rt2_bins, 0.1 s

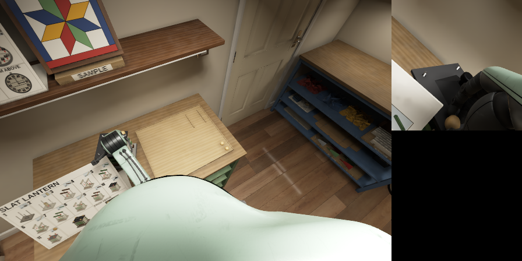R 577 221 189, 0 0 -100, 94 33 0, 19, tips 20 36 149, 31 75 150, 8 74 150, -14 51 68. Base. Camera 97 -22 936, 52 -18 -83, -33 -95 0

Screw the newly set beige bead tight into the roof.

0 128 128 128 128 128 155 205 128 128 128 128 128 128 128 129 128 128 128 128 128 128 128
